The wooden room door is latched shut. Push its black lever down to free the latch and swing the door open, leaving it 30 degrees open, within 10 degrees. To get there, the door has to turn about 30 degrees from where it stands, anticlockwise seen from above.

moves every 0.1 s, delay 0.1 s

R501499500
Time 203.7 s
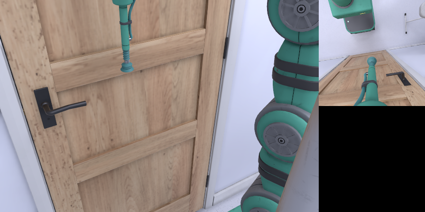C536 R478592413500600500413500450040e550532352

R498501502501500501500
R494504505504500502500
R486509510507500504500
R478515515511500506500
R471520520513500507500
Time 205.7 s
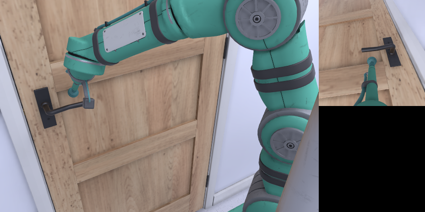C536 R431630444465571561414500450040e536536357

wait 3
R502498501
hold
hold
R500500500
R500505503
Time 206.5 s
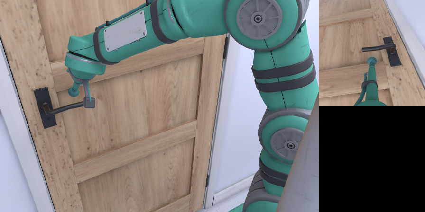C536 R431630445465571561413500450040e536536357

R499511507
R496516511
R495519512
R496520509
R498519505
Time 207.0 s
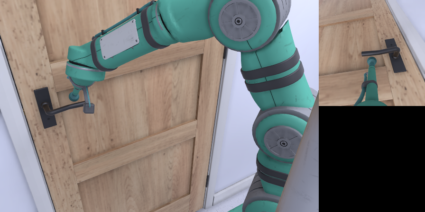C536 R429638449465571561413500450040e531539360

R501517501
R502516499
R501517498
R500522497
R499527495
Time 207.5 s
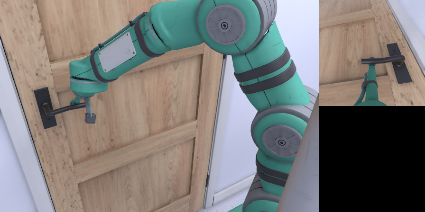C536 R429648450464571561414500450040e526542363

R498526493
R496525491
R495523490
R496519490
R497514489
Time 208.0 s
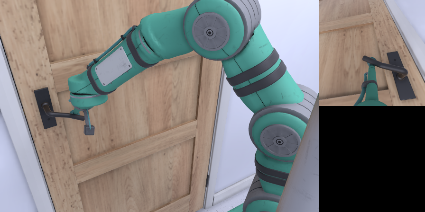C536 R427657448464571560414499449040e522545365

R498509491
R499507491502500499500
R503507487501499499500
R507506482501498499500e505497493
R512505477501497498500e510495490
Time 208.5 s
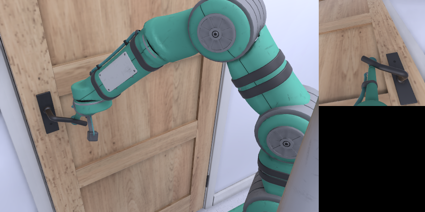C536 R428658444461571558415498447040e524545364

R516504473500496497500
R521502471498495496500
R525499471496495495500
R524498476496496494500
R520499482496496494500
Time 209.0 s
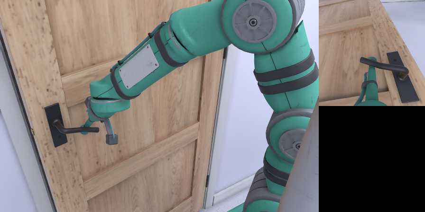C536 R441656429460578549422499438040e537536357

R517498486496496495500
R518496487496497496500
R520495486496497496500
R521495485496496495500
R522495483495495495500
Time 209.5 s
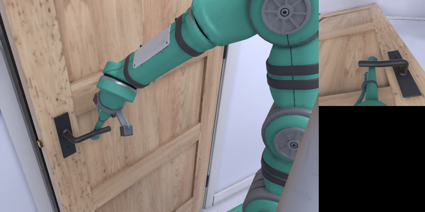C536 R450653421466586538427500432040e545533353

R526494479495494496500
R532494474495493496500
R533495472496492497500
R530496473498493498500
R528498477499493499500
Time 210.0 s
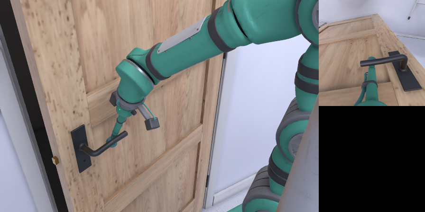C536 R466651408468591527436500423040e561531344

R526499480499494499500e528505479
R524499483499495499500e526508480
R522499484500495500500e525509481
R520499487500496500500
R518499489499496499500
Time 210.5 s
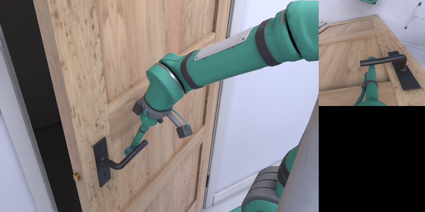C536 R479650399466591524444500417040e574534335

R515500491499497499500
R512500492500497500500
R510500494
R508499496500498499500
R506500497
